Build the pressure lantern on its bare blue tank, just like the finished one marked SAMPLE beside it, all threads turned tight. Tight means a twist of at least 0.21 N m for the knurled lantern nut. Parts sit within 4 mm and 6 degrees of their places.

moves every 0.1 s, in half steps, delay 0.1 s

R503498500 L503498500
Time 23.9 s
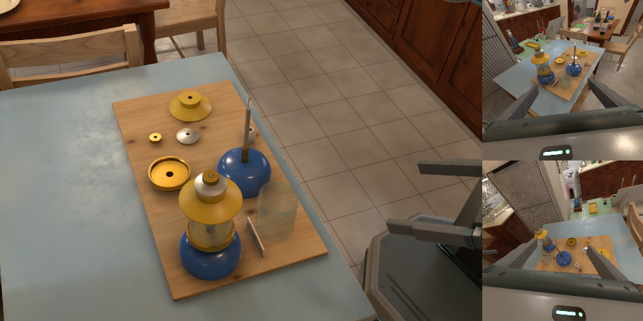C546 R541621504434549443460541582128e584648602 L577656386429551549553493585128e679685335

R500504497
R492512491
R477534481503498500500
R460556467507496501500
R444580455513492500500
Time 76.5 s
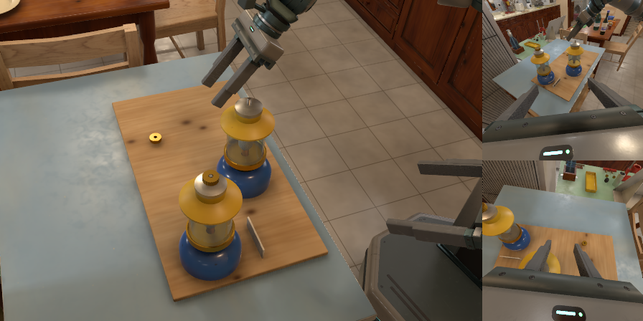C546 R491673463441578480467500595059e552641557 L577656386429551549553493585128e679685334

R430600564500512500500
R433602564500512500494
R437606562502512501500
R439606561500512503500
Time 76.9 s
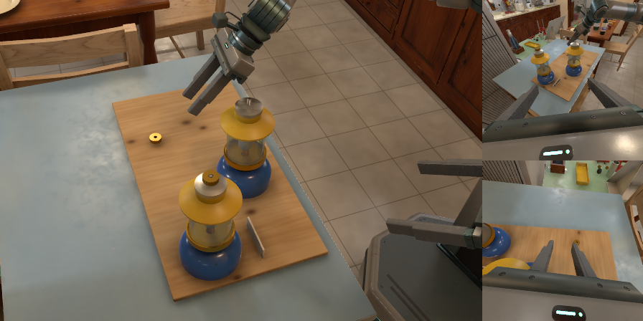C546 R480690474440578484474500597047e555648562 L577656386429551549553493585128e679685334

R440608556500512503500
R441604552499512502500
R444598542e502534488
R453582531
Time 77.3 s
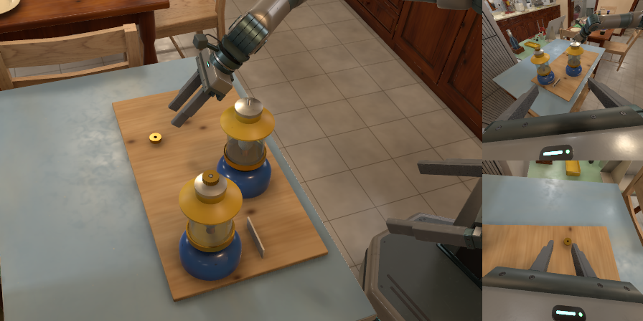C546 R470708482439578487480500598047e557654563 L577656386429551549553493585128e679685334

R465560517502502501500
R479536509
R490516502
hold
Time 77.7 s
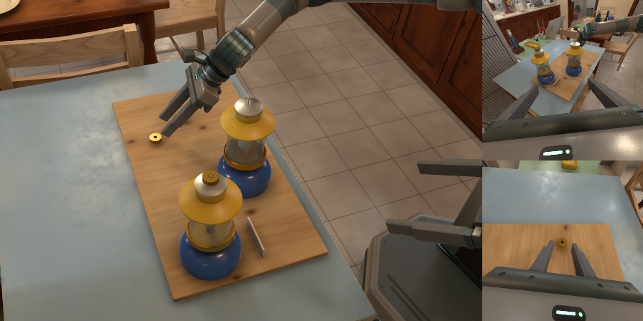C546 R465716485439578488481500598047e557657561 L577656386429551549553493585128e679685334

hold
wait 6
R496504499
R487514497
R477530493
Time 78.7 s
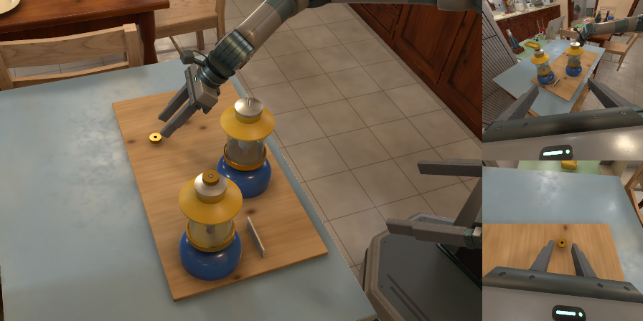C546 R464717485438578488481500598047e556657560 L577656386429551549553493585128e679685334

R468542491
R470540493
R475530495
R488516495
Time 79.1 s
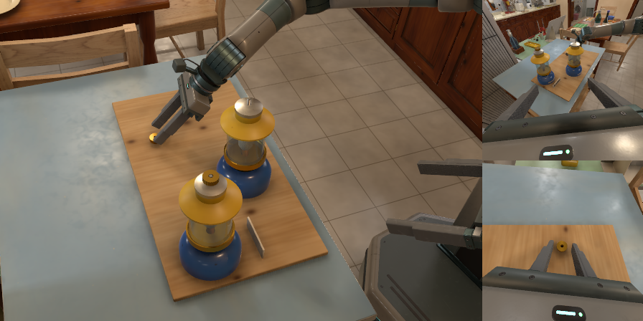C546 R459723483439578488481500598047e555660556 L577656386429551549553493585128e679685334

hold
hold
R503496500499500502474
hold
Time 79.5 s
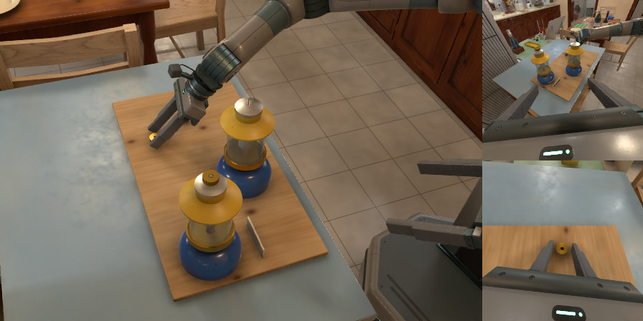C546 R458725483438578488481500598047e555661555 L577656386429551549553493585128e679685334

hold
R502496501500500500500
hold
R503496500500500500492
hold
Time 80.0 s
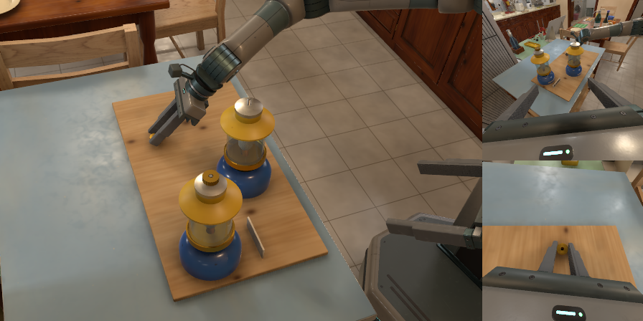C546 R458725483438578488481500598027e555661555 L577656386429551549553493585128e679685334

hold
R503488500
R503476500
R508462499
R517448496
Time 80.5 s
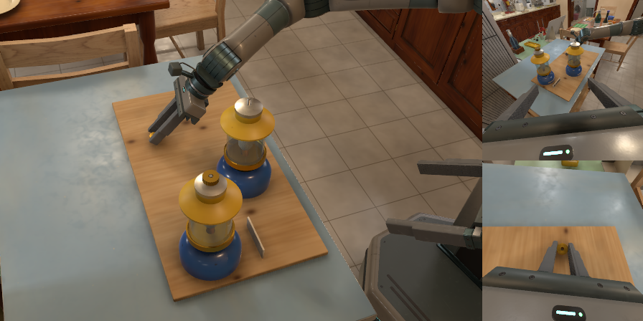C546 R458722483438578488481500598027e555660556 L577656386429551549553493585128e679685334

R535428490500496500500
R553408484500494500500
R571396478500490500500e501458530
R583392476500488500500e501454530
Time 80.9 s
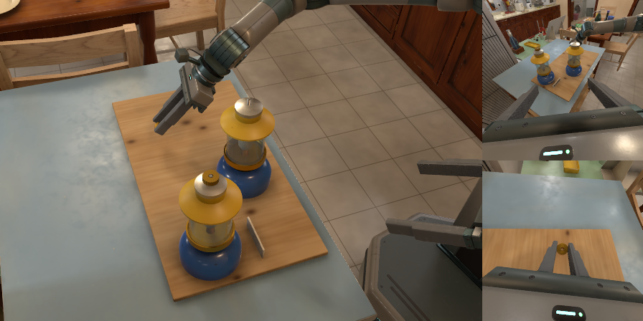C546 R466707480438577486477500597027e556655560 L577656386429551549553493585128e679685334

R591390472501488498500
R594392472501488498500
R595390470501488498500
R595392470500488500500
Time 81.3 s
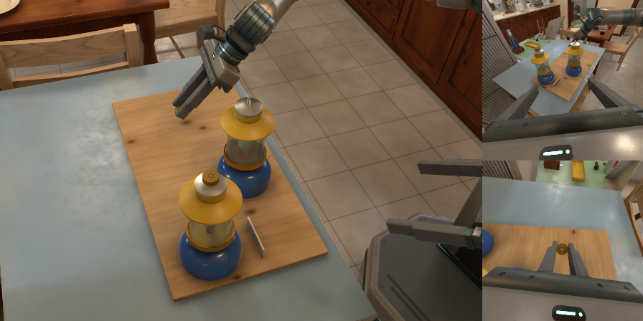C546 R481690476440578482471500596027e556648565 L577656386429551549553493585128e679685334

R595392470500488500500
R597392472500488500500
R600394469501488498500
R601398464501488498500e489456483
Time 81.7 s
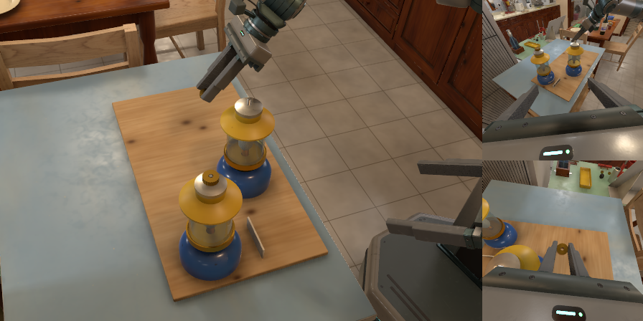C546 R494675472440577478465500594027e556642566 L577656386429551549553493585128e679685334

R603404456500488497500
R603412448498488499500
R601434442500488500500
R593456439500490500500
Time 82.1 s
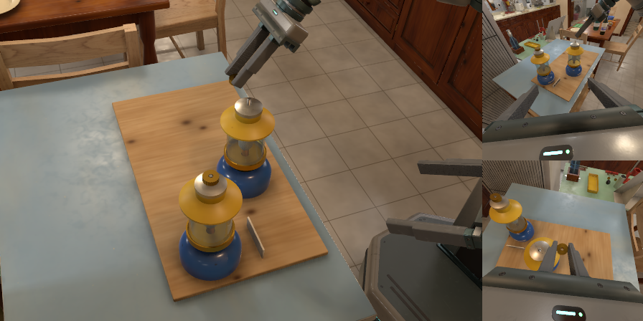C546 R510661464442577474459500591027e554636562 L577656386429551549553493585128e679685334

R574482450
R552498463
R531504479
hold
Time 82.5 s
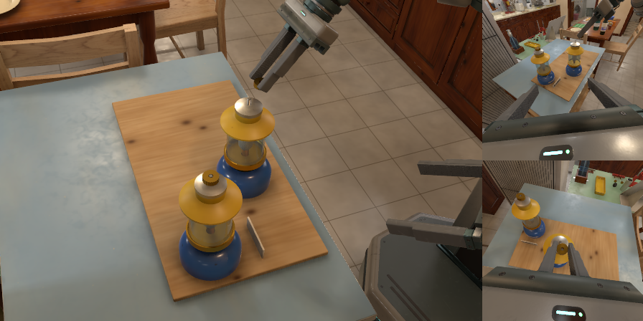C546 R519659457443578473457500590027e551635555 L577656386429551549553493585128e679685334

hold
hold
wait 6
R495498496
R486498491
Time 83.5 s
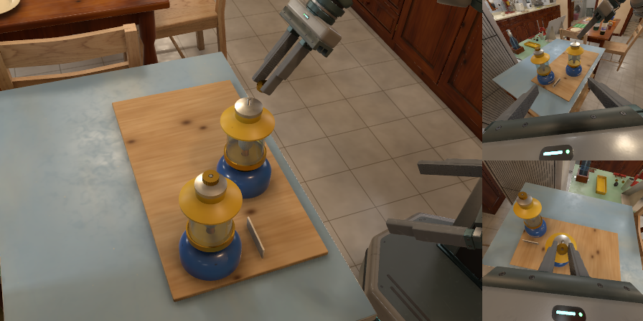C546 R520660457443578473457500590027e551635555 L577656386429551549553493585128e679685334

R472498484
R463500482
R466504484
R478508489
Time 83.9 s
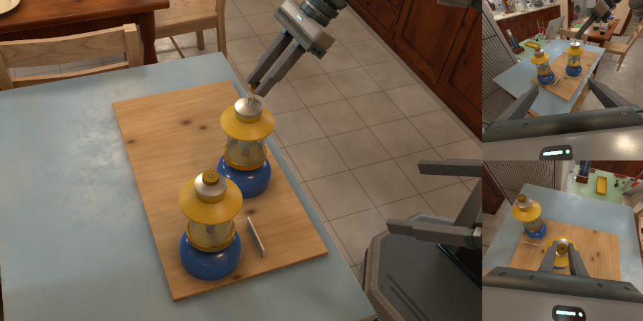C546 R514660454444578473457500590027e550636552 L577656386429551549553493585128e679685334

R490510494
R497512497e500500497
R501512498e500502500
R503510500
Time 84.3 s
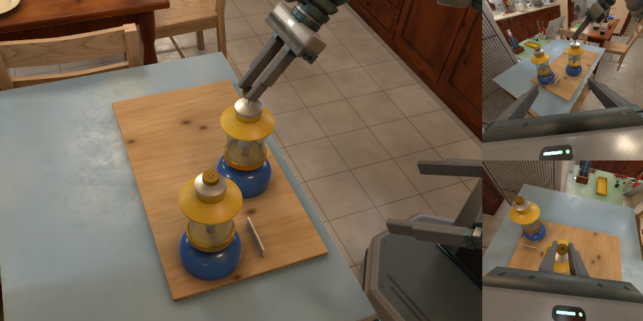C546 R513662453443578473457500590027e550636552 L577656386429551549553493585128e679685334

hold
hold
hold
hold
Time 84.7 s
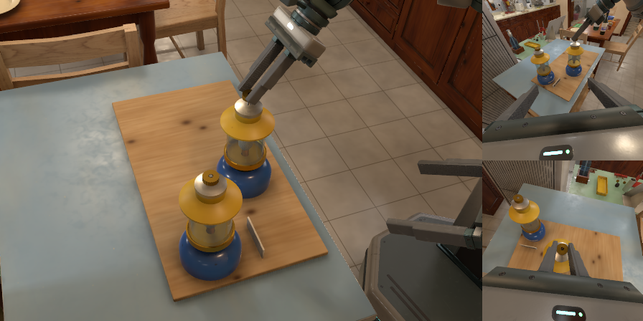C546 R513664453443578473457500590027e551637552 L577656386429551549553493585128e679685334

hold
R503504500
R503508500500500500519
R503510500
hold
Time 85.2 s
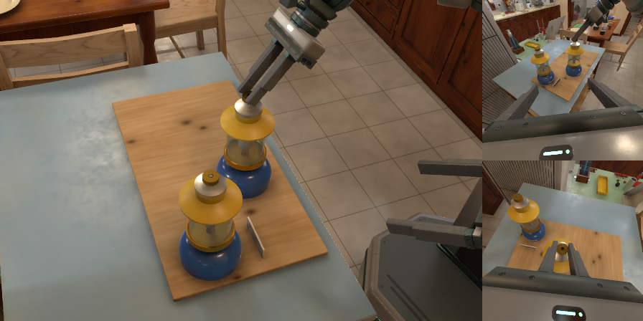C546 R513665453443578473457500590027e551637552 L577656386429551549553493585128e679685334

hold
hold
hold
hold
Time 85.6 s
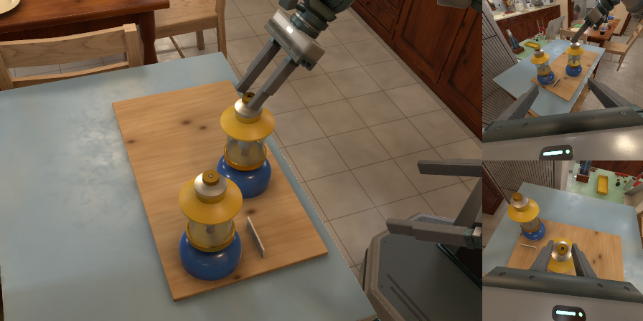C546 R513665453443578473457500590046e551637552 L577656386429551549553493585128e679685334

hold
R503496503
R509488505
R516478509
R521470510500498500500
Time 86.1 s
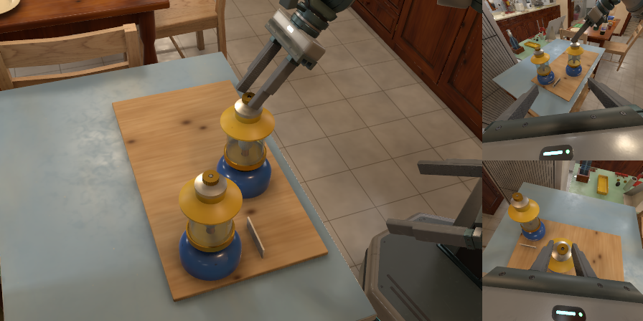C546 R514664453443578473457500590046e551637553 L577656386429551549553493585128e679685334

R522470511502496501500
R518476507504490501500
R512486502508482499500
R505492497513472497500
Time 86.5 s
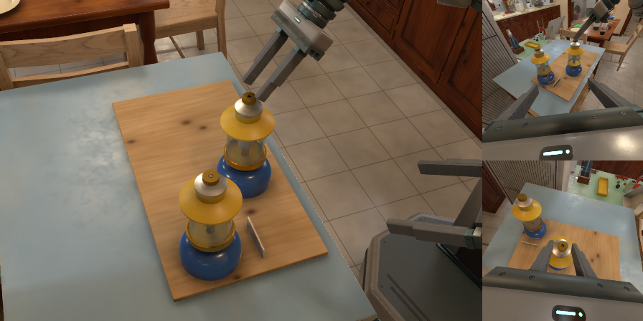C546 R516660455444578472453498588046e551635554 L577656386429551549553493585128e679685334

R503496497515464497500
R503496497517458499500
R503496497517454499500
R504496495518454497500
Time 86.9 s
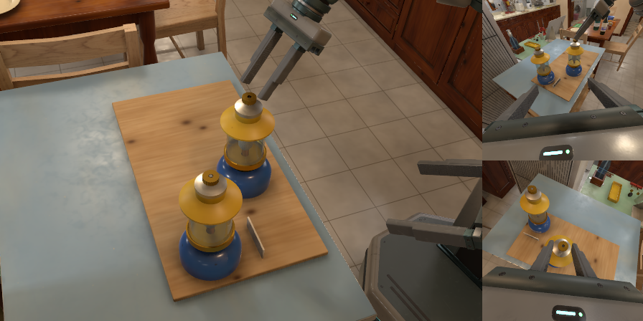C546 R516660454452582468435491575046e551634555 L577656386429551549553493585128e679685334

R504496495518454497500
R504496495520454498500
R503496497520454498500
R503496497520452498500
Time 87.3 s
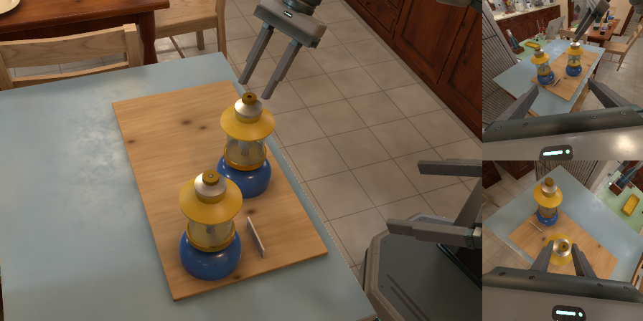C546 R516660453462586466417485555046e551632555 L577656386429551549553493585128e679685334

R504496498518452497500
R504496498518454497500
R504496498520454498500
R503496500520454498500
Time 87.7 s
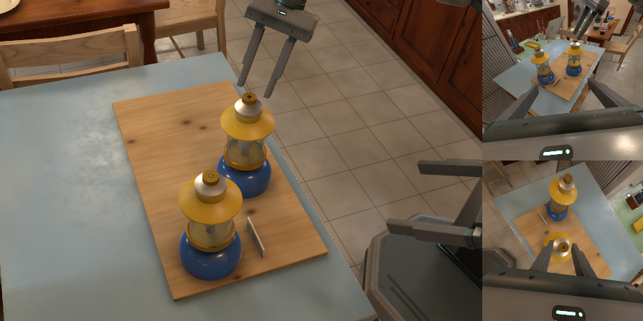C546 R516660453473590467406482529046e551631553 L577656386429551549553493585128e679685334

R503496500520454498500
R503496500520454498500
R503496500518454500500
R502498501520454498500e493484468
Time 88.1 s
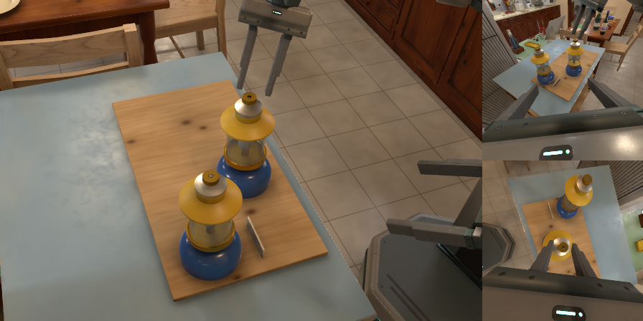C546 R516659453482594471402482502046e549629548 L577656386429551549553493585128e679685334

R502498501518454497500
R502498501518454497500
R502496501520454498500
R502498501520454498500
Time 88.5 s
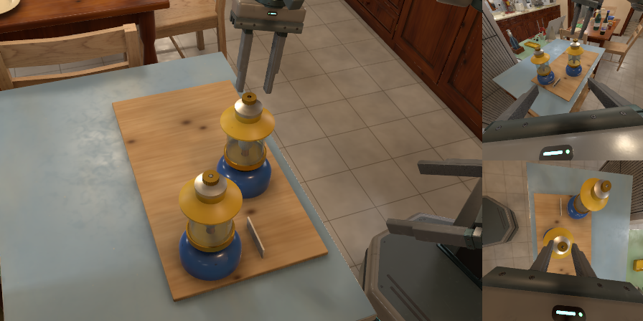C546 R516659453490597477405484474046e548626543 L577656386429551549553493585128e679685334

R500498503520454498500
R500498503520454498500e495482456
R499498504520454498500e498466462
R500498503520454498500e499458460
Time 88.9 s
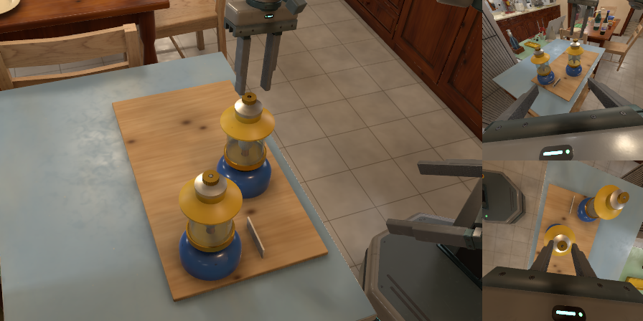C546 R516659453496599486415490449046e547623537 L577656386429551549553493585128e679685334

R500498503520454498500e503450466
R499496504517456499500e503450466
R499498504516460500500e503454466
R497500503511470499500
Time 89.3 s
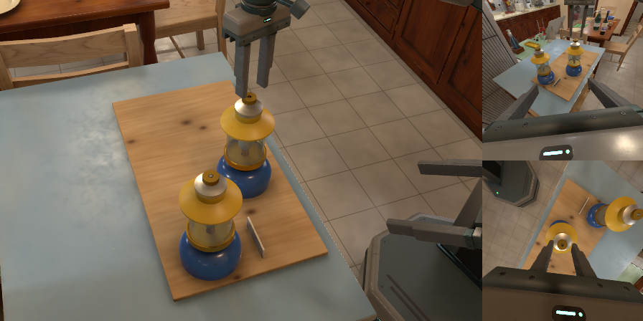C546 R515660454500600496430497429046e548615532 L577656386429551549553493585128e679685334

R499504502508480499500
R499520502
R500536503
R502542501
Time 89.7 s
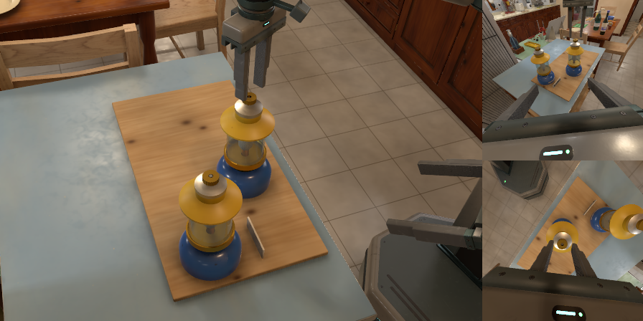C546 R515662454500600500436500423046e548614530 L577656386429551549553493585128e679685334

R502534501
R502520501
hold
hold
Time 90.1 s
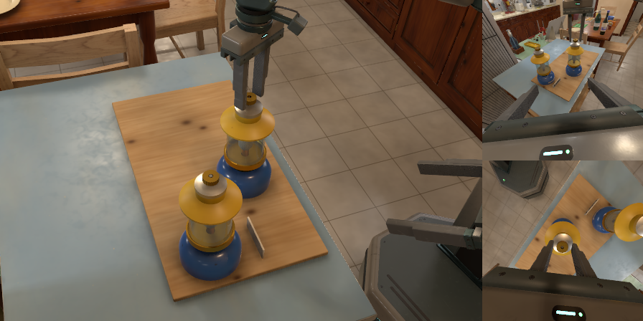C546 R515667454500600500436500423046e548617531 L577656386429551549553493585128e679685334

R503498500500498500474
hold
hold
hold
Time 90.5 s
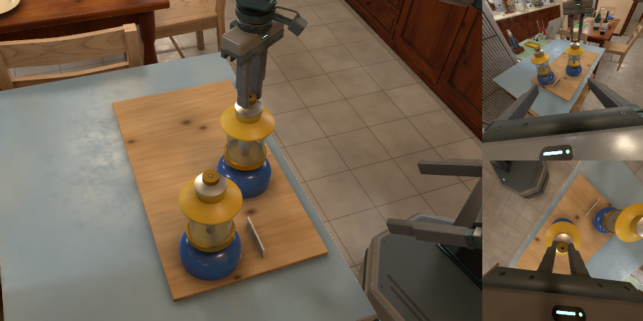C546 R515667454500600500437500422029e548617531 L577656386429551549553493585128e679685334

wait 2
R503500500
R503500500500508500500
R503500500500546500500
R503500500500590500500
R503500500500626500500e501490496
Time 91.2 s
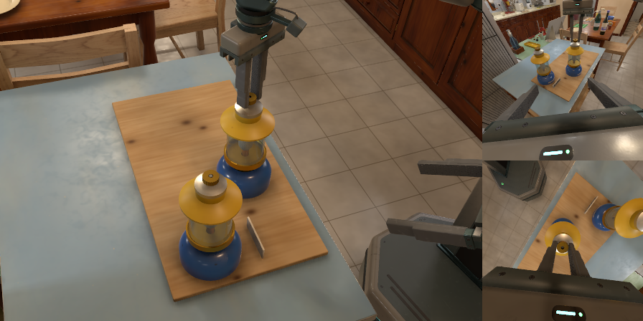C546 R515667454500600500423500436029e547617531 L577656386429551549553493585128e679685334

R503500500500640500500
R503500500500646500500
R503500500500646500500
R503500500500648500500
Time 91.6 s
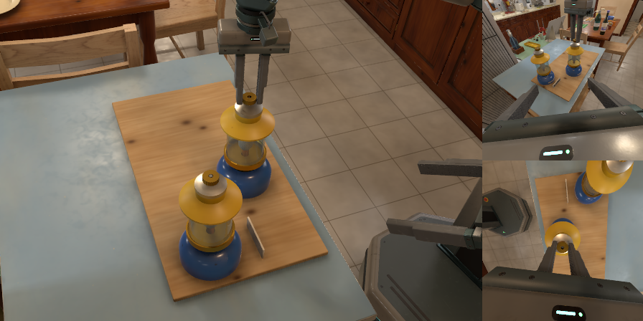C546 R515667454500600500401500511029e548615531 L577656386429551549553493585128e679685334

R503500500500648500500
R503500500500648500500
R503500500500648500500
R503500500500648500500e501490493
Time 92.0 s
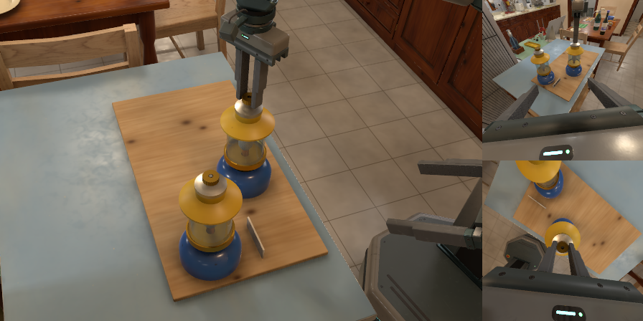C546 R515667454500600500440500580029e548614532 L577656386429551549553493585128e679685334

R503500500500648500500
R503500500500648500500
R503500500500648500500
R504500498500648500500
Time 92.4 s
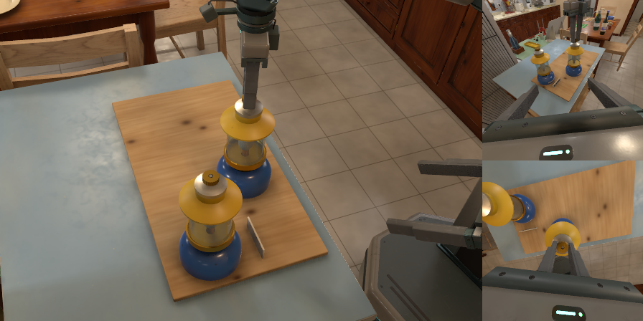C546 R515667454500600500519500598029e548613532 L577656386429551549553493585128e679685334

R504500498500648500500
R504500498500648500500
R504500498498646499500e501488493
R504500498498646499500
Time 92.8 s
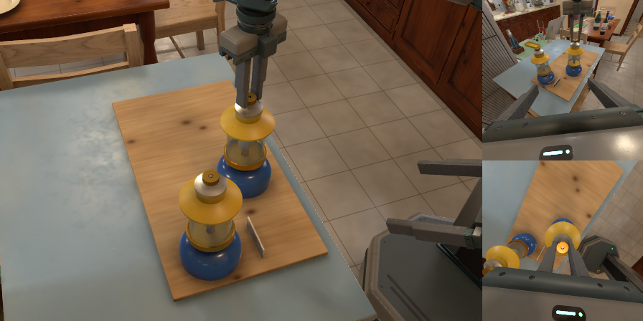C546 R515667454500600500585500553029e549611532 L577656386429551549553493585128e679685334

R504500498500640500510
R503500500500602500500
R503498500500558500500
hold
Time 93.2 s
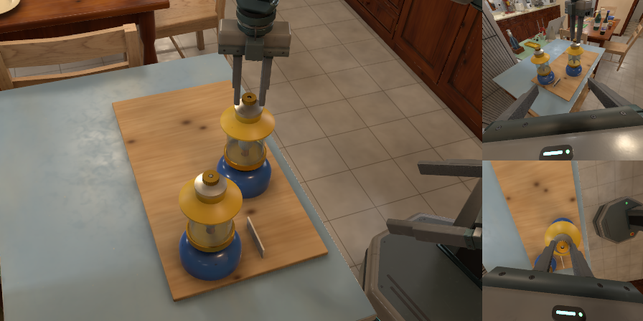C546 R515668454500600500600500493039e549610532 L577656386429551549553493585128e679685334

hold
hold
R502498501500492500500
R502498501500454500500
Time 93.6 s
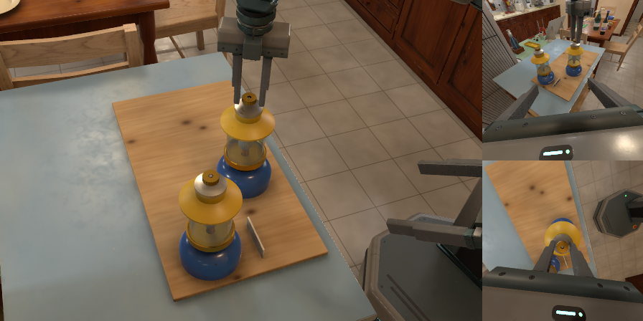C546 R515667454500600500600500491039e549610532 L577656386429551549553493585128e679685334

R502498501500410500500
R503498500500376500500
R503498500500360500500
R503498500500354500500
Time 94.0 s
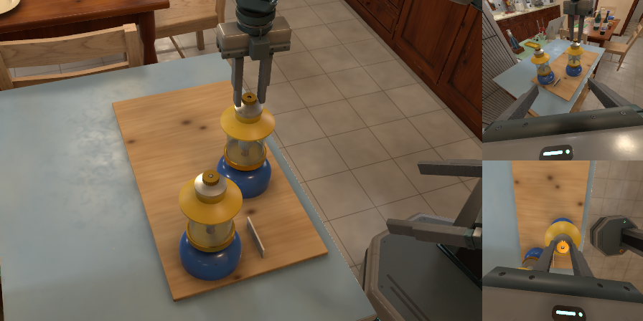C546 R515667454500600500589500547039e549611531 L577656386429551549553493585128e679685334

R502498501500352500500e498508493
R502498501500352500500
R502496501500352500500
R503498500500352500500
